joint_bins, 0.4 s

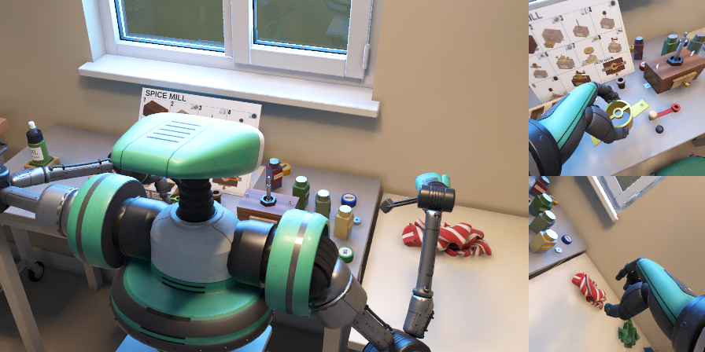R joints 4 39 42 133 54 -86 -19, 424 -426 251, 40 -21 -89, 90 29 34, 36, tips 15 12 124, 15 82 126, 6 44 74, -10 40 66, -21 39 60. L joints 61 94 -70 128 78 -34 46, 425 255 108, -1 -43 -90, -100 2 1, 50, tips 14 -14 124, 24 -79 125, 6 -80 125, -10 -41 57, -22 -41 52. Torso joints 278. Base. Camera -707 -373 1064, 79 25 -57, 31 -95 0

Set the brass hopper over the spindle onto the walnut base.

127 127 128 128 128 128 128 95 128 128 128 128 128 128 128 128 128 128 128 128 128 128 128 150 79 152 135 117 71 161 94 128 128 128 128 128 128 128 128 128 128 128 128 128 128 128 129 128 128 128
